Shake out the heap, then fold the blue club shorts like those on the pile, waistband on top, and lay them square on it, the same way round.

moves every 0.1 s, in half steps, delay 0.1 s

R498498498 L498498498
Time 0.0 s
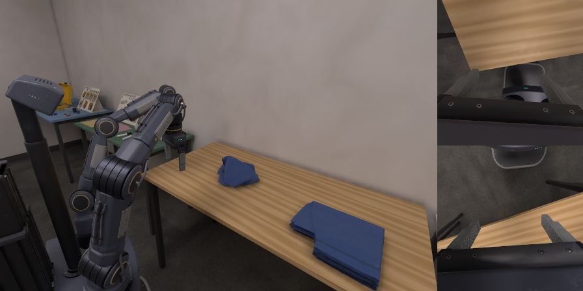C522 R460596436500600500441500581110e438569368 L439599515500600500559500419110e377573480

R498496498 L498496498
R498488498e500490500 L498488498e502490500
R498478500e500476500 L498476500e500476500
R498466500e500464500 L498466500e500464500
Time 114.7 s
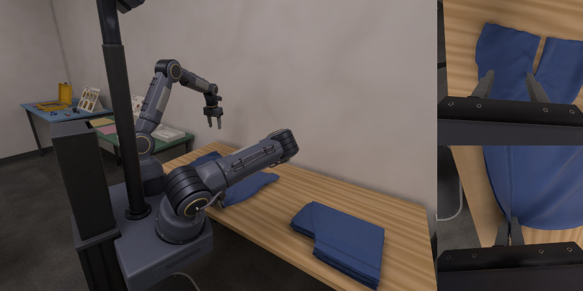C522 R505660456526591532557459571003e552565414 L496604567514598514582497444056e449518499

L487572565504490496500
L489574564504488494500
L491574562504490494500
L493576560502490496500
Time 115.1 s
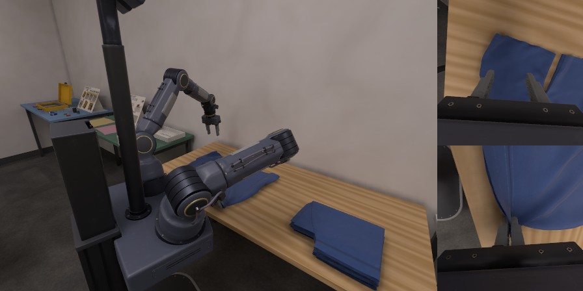C522 R505660456526591532557459571003e552565414 L493620581515597517586495450056e453528510

L493576558502492496500
L497580554
L498582550502498498500
L500576544
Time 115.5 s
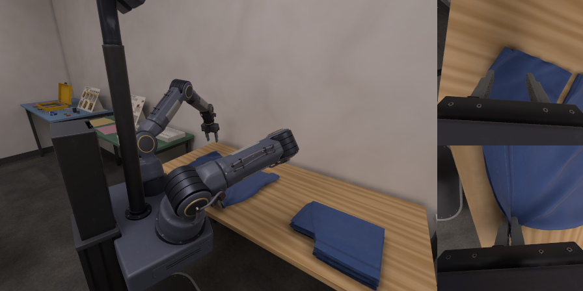C522 R505660456526591532557459571003e552565414 L492637594516597518588494454056e456543521

L502564536
L503546524
L503532514
L502516508
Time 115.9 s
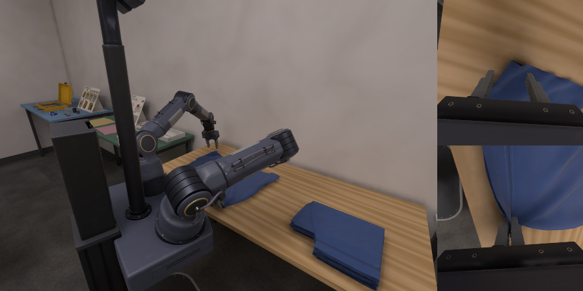C522 R505660456526591531557459571003e552565414 L493650601516597519589494454056e457555527

hold
hold
hold
hold
hold
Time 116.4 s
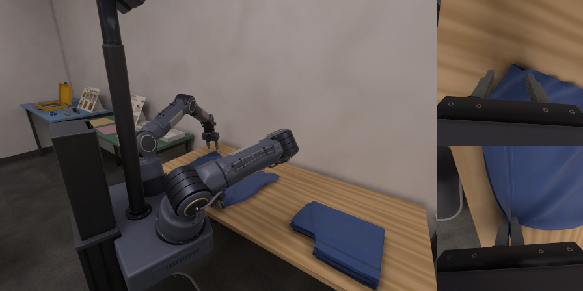C522 R505660456526591531557459571003e552565414 L493651602516597519589494454056e457556527

L500498496
hold
L500496496
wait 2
L498512494500500500506
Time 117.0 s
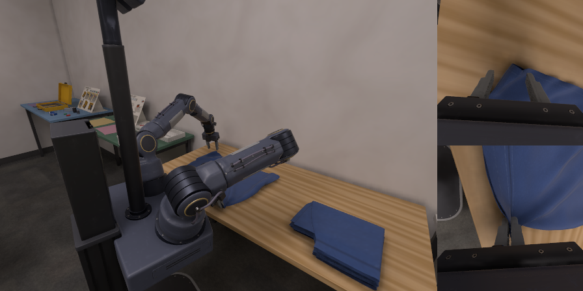C522 R505660456526591531557459571003e552565414 L493651602516597519589494454056e457556527

L498528490
L497536488
L496532490
L496534490
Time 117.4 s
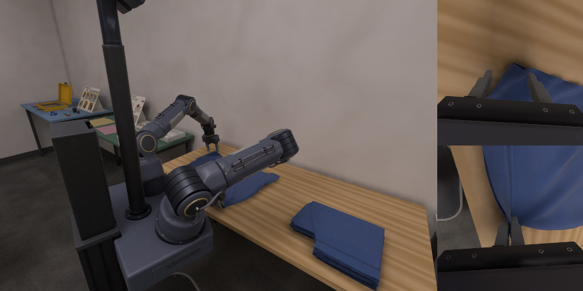C522 R505660456526591531557459571003e552565414 L493657600516597519589494454062e458558528

L498530490
L498518492
hold
hold
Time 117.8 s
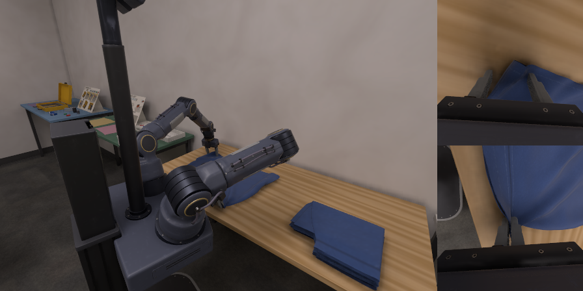C522 R505660456526591532557459571003e552565414 L492662599516597519589494454062e458560528

L500502496500500500492
hold
hold
L500502496498500500500
hold
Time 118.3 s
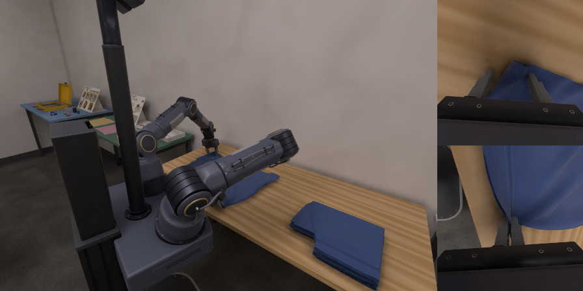C522 R505660456526591532557459571003e552565414 L492662599516597520589495454057e458560528

hold
L502500496
L502500496500500498492
hold
